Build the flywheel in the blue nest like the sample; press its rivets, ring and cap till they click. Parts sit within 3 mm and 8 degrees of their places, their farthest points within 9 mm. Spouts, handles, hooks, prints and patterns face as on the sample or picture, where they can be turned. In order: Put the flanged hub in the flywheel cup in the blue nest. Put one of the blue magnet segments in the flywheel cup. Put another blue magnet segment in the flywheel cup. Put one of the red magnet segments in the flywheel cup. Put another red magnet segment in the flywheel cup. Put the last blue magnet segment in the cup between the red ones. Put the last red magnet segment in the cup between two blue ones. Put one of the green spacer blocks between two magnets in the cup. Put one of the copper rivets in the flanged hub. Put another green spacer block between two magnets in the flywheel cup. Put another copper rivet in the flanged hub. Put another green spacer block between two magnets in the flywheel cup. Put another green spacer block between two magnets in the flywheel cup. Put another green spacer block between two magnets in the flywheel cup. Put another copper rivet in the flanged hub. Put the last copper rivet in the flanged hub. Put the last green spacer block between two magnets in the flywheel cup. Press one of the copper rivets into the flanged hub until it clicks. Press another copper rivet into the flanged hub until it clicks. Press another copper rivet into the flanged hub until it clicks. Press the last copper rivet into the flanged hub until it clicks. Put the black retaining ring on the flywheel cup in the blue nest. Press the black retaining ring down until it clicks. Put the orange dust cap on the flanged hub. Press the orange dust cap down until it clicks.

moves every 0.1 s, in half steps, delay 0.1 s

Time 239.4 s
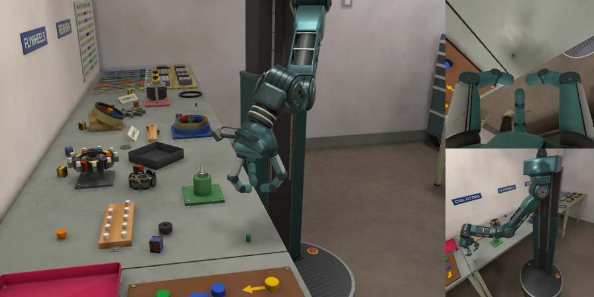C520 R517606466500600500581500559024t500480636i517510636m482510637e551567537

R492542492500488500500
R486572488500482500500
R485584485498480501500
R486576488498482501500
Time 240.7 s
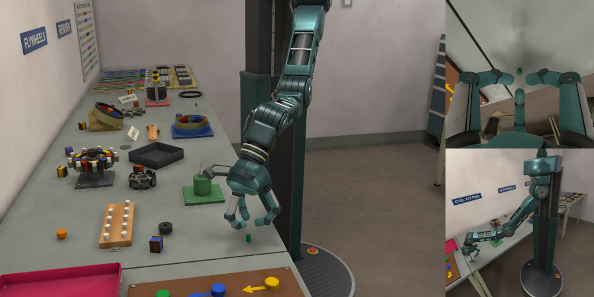C520 R513627463500600500568500573024t500480636i517510636m482510637e548567538

R499532498500494500500
R500524500
R500516500
hold
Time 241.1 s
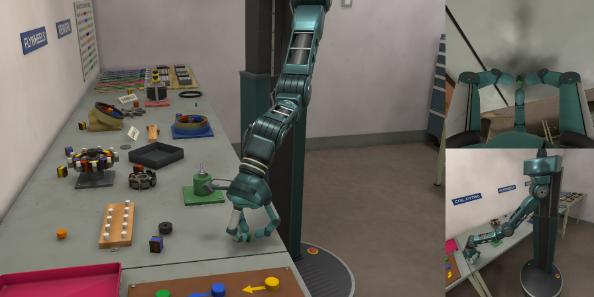C520 R513634463500600501563500578024t500480636i517510636m482510637e548566537

hold
hold
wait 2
R500500500500506500500t500505500i496498500m505497499
R500502500500510500500
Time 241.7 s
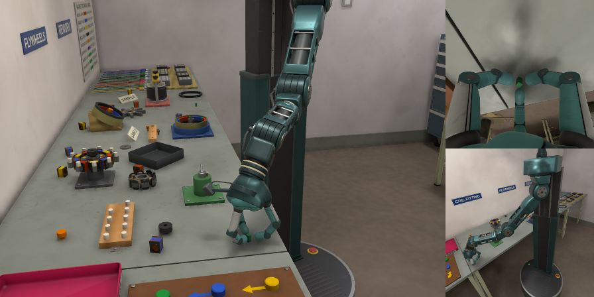C520 R513635463500600501563500578024t500480636i517510636m482510637e548566537

R502500499i496498500m505497500
Rt500504500i496498500m504498500
Rt500504500i496498500m504498500
Rt500504500i496498500m503498500
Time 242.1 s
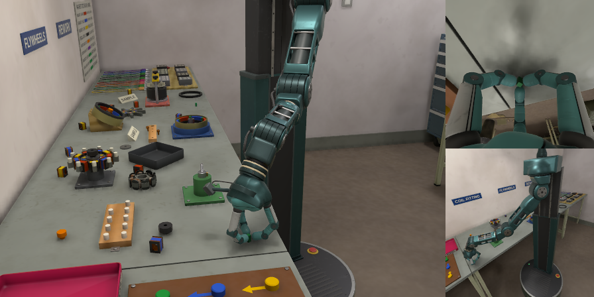C520 R513635463500600500566500575012t500485636i513507636m488507637e548566537

Rt500502498i496498497m504498497
Rt500505495i492495493m509495493
R500498500t500508493i488493489m513493489
R503480501
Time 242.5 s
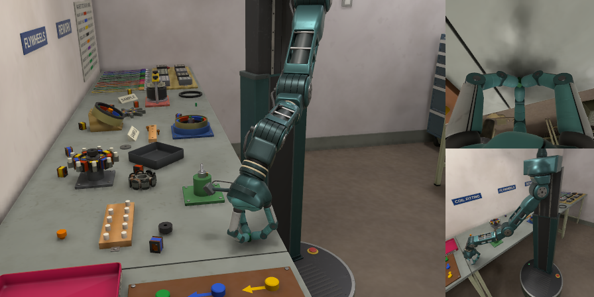C520 R513635463500600501566500575007t500488635i510506636m490506636e548566537

R509458505500502500500i488493491
R529442516500506500500t500507495
R554438529501508497500
R576454542503510497500
